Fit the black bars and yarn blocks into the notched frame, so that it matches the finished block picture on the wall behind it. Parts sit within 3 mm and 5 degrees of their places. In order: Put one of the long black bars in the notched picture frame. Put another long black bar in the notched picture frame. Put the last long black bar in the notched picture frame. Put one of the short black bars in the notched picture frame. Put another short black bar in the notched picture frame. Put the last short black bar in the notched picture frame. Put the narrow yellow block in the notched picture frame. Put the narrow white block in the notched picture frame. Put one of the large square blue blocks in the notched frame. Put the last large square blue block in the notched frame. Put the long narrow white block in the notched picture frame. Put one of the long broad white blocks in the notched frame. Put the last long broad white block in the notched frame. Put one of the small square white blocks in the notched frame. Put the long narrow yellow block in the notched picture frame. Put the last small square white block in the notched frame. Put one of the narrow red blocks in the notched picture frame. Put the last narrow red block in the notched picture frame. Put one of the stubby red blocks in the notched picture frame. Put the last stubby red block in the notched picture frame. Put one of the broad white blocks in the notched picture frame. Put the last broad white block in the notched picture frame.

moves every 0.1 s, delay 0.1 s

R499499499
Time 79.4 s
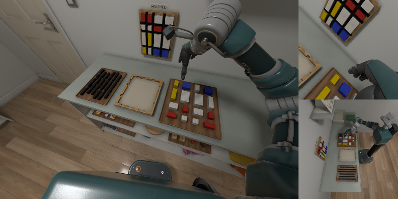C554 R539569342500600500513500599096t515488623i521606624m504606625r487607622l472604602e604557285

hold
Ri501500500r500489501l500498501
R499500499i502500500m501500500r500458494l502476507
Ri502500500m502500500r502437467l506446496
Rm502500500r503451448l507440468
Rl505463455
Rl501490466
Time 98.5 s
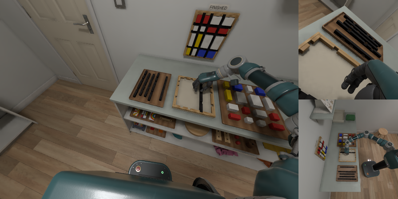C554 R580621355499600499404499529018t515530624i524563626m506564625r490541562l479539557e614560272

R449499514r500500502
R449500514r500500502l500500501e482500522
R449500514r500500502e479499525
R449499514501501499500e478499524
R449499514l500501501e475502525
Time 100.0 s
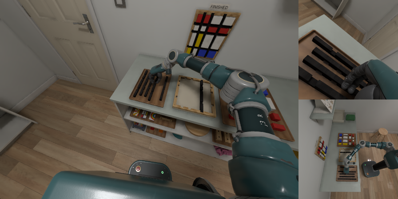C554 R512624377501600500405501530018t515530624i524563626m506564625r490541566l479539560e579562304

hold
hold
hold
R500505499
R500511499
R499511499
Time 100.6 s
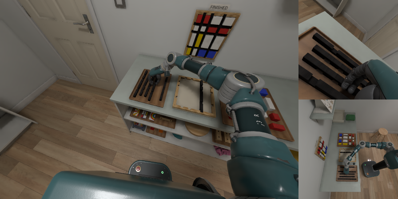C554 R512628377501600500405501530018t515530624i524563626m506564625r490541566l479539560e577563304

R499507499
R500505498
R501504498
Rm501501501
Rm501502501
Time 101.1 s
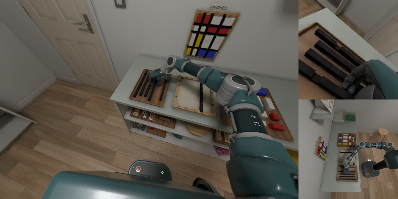C554 R512631377501600501405501530018t515530624i524563626m506562624r490541566l479539560e577566304

hold
Rm500503501
Rt500502500i500496500m500500501
Rt500505500i500494500m500497501
Ri500494500
Rt500499500i500499499m500495500
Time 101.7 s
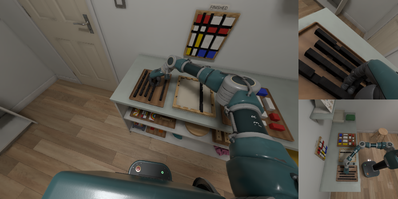C554 R512631377501600501405500530014t515532625i524560626m506560625r490541566l479539560e577566304

Rt500505498i499497498m500499499
Rt501511497i499495498m500498498r500500498l500500498
Rt502517495i499493498m500497498r500500497l501500497
Rm500495498r500500497
R499501498i499492498r500500497l501501497
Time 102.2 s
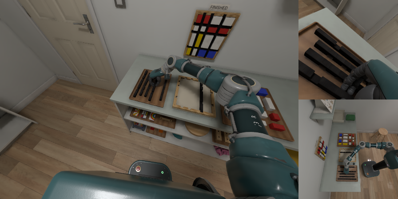C554 R512631377501600501405500530011t515533624i524559625m506560625r490541564l479539558e577566304

R499499498r500500497
R499496498r500500497l500500498
R500488498r500500497l500500498
R502479498
R510474496r500501497l500501498e511486497
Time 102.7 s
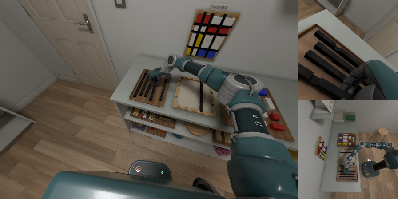C554 R512628377501600500405501530011t515533624i524559626m507560625r490540559l479540554e578565303

R520475493500500501500e519487492
R533483489e527492486
R542492486r499501499l500501498e531497482
R547498484e532500479
R548500484e529502479
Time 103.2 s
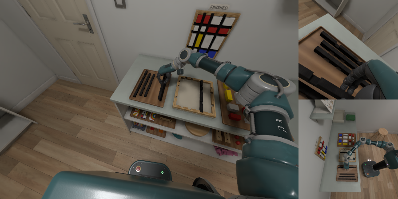C554 R528620372500600501405500530011t515533624i524559626m507560625r490542557l478542551e590559297

R548500485500500500500r500501499e527502478
R547500484e526501476
R547499484e524503475
R547499485500500500500e521501477
R543500486e517501480
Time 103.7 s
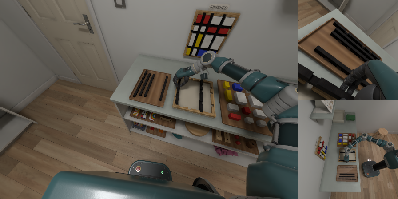C554 R557620363500600501405499530011t515533624i524559626m507560625r490543556l478542551e607560281

R538500488500500501500e514500482
R531503490e510502486
R525506491
R516509493
R509510496
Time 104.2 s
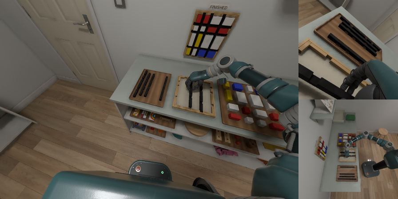C554 R572622358499600501405498530011t515533624i524559626m507560625r490543556l478542551e612560275

R503507498
hold
hold
hold
R497499500499502500500
R496500500498504501500
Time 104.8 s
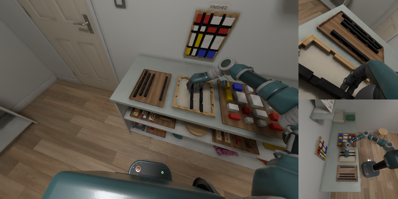C554 R573624358499600501405499531011t515533624i524559626m507560625r490543556l478542551e612562274

R497501500499504501500
R499502499
R499503499t503514495i498492497m499494497
R499504499
R499504499
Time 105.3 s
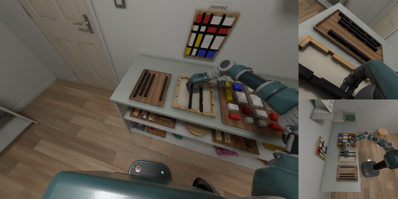C554 R573626358498600500406498535011t515533624i524559626m507560625r490543556l478542551e612562274

R499504499
hold
hold
hold
R499500498
R498500497
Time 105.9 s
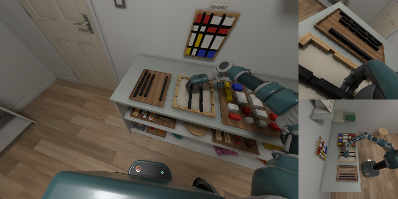C554 R573627358498600500406498534011t515533624i524559626m506560624r490543556l478542551e612563274

R498501498
R499502499
R499503499
R499502499
hold
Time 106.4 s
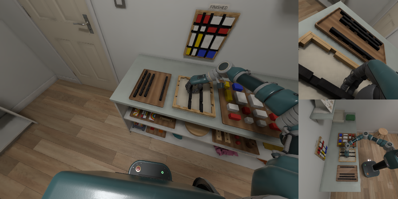C554 R573629358498600499406498534011t515533624i524558625m506560625r490543556l478542551e612564274

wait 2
Rt502507498i499496499m500497499
R500500499499500500500t501500500i500499500m500499500
Rt500499500i500501500m500501500
R500499499t500499500i500502500m500502500
R499497498501500499500t500498500m500502500
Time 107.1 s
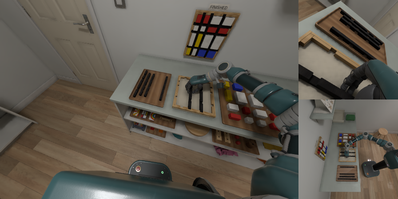C554 R573629358497600499406498534014t515531624i524560626m506561625r490543556l478542551e612564274

R499494498t500499500i500501500
R499490499
R498487500i500503500r500498503l500499501
R492484501m500501500r500498506l501498505
R485484503r500498506l500498504
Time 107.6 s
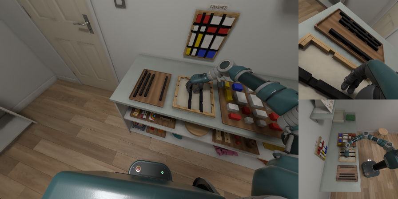C554 R573626358498600500406498535017t515530624i524562626m506562625r490542557l478542551e612562274

R472488508500499500500r500500503l500499506e491495513
R460494512r500500502e485496521
R451498514500499499500r500500502l501500504e481499523
R447498515r500500502l501500502e477499527
R445499515r500500502e474501527
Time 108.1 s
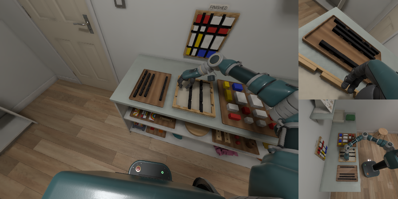C554 R557621363499600499406499533019t515530624i524564626m506563625r490540563l478539558e607560281

R445500515501499500500r500500502e471501528
R445500516501499500500e468502527
R445499516501499499500e464500528
R445499515e462502526
R445499515500499499500e459502523
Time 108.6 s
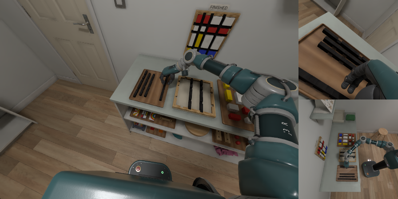C554 R528621372499600500405500532019t515530624i524564626m506563625r490540566l479539560e591560296

R445499515e455503522
R445499515501499500500e452502521
R449500514501499500500e452502517
R454500513
R461504510501499500500
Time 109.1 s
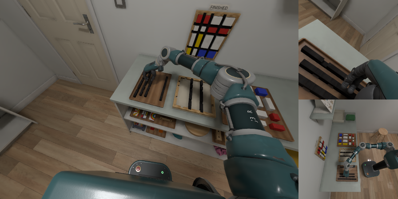C554 R498621381500600499405501530019t515530624i524564626m506563625r490540566l479539560e563561309

R469509507
R480513504
R490514502
R497510500
hold
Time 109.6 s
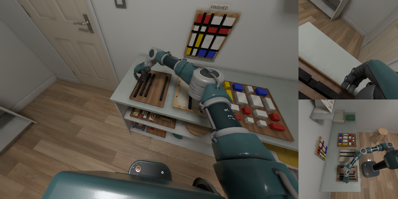C554 R487626385500600500404500529019t515530624i524564626m506563625r490540566l479539560e552565311

R499499498500500499500
R499499498
hold
hold
hold
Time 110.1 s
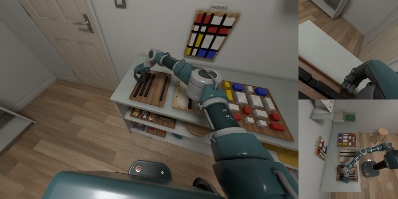C554 R486627385501600500404501529019t515530624i524564626m506563625r490540566l479539560e551565311

R501500499
hold
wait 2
R501506498
R501513497501501500500
R501515497
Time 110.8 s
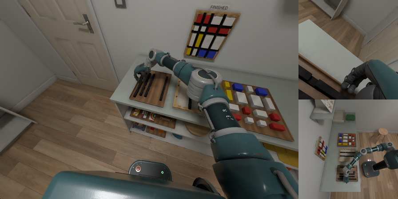C554 R487628385501600500404501529019t515530624i524564626m506563625r490540566l479539560e551566311

R500510498
R499505499
hold
hold
hold
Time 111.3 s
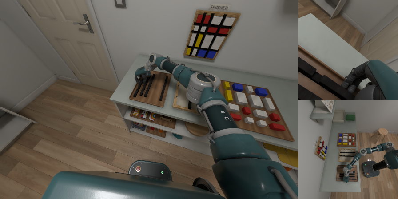C554 R487633385501600501405501530019t515530624i524564626m506563625r490540566l479539560e551568310

Rt500504500i500493499m500496500
hold
Rt500504500i500494500m500495500
Rt500501500i499499500m499500500
Rt501507498i499498499m500498499r500500499l500500499
Rt502513496i499495498m500496498r500500497l500500497
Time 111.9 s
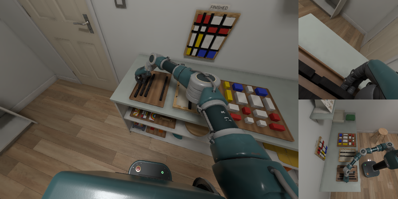C554 R487633385501600501405501530014t514531625i524559626m506560625r490540566l479539560e551568310

Rt502515495i499493497m500494497
Rr500500497l501500497
R499498498i498492497m499493497r500500497l501501498
R499495498l501501498
R500489499r500500497l500500498
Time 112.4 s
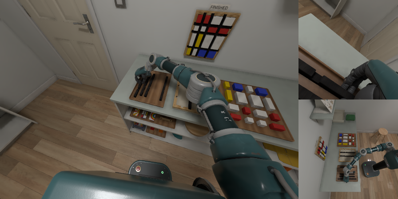C554 R487633385501600500405501530011t515533624i524559625m506560625r490540561l479540556e551568310

R501483499e502489502
R507477496r500501497l500500498e512484502
R517474493
R530480490
R542490487500500501500t501513496r499501499l500501499
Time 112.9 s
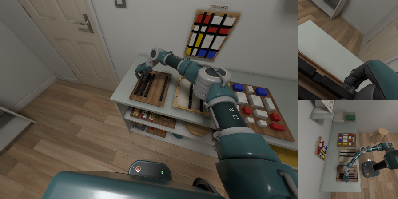C554 R491623383501600501405501530011t515533624i523559625m506560625r490541558l479540553e558562310

R548497484e546498487
R550499483e545498483
R549499483i499492498r500501499l500501499e540500483
R549500484e538503479
R549500484e535502479
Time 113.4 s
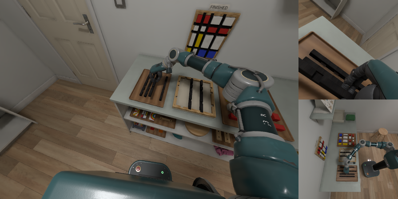C554 R515621376500600501405500530011t515533624i523559625m506560625r490542557l478541552e582560302

R549500484e532500479
R549500484e530501477
R549499484500500501500e528502477
R547499484e525501478
R543499486
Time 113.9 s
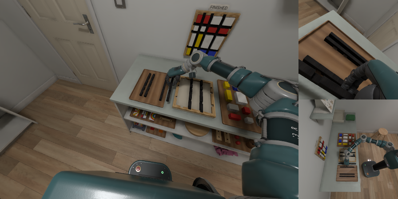C554 R542621367499600501405499530011t514533624i524559626m506560625r490542556l478542551e600560289

R537501488
R530504489
R522508492
R513511495
R506510497
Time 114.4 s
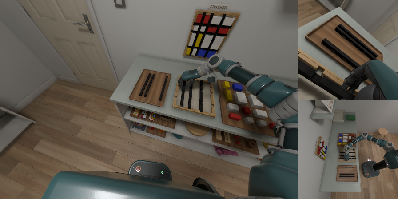C554 R561623361499600501405498530011t514533624i524559626m506560625r490542556l478542551e608562279

hold
hold
hold
hold
Rt500513496m500494498r500501500
hold
